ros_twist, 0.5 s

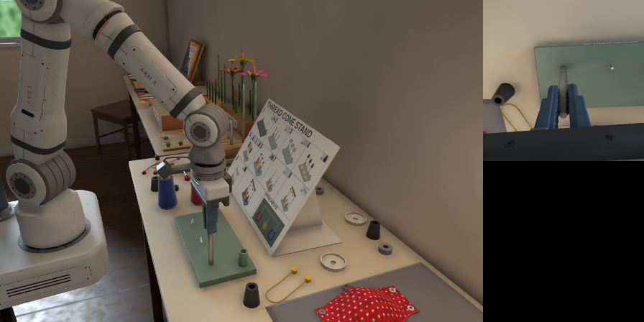R 377 -259 119, 0 0 -100, 2 100 0, 11. Base. Camera 159 -901 576, 38 83 -41, 91 -41 1

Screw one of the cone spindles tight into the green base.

twist: {linear: {x: 0.000, y: 0.001, z: 0.000}, angular: {x: 0.00, y: 0.00, z: -0.04}}
gripper: {position: 0.022}
cmd_vel: {linear: {x: 0.000, y: 0.000}, angular: {z: 0.000}}
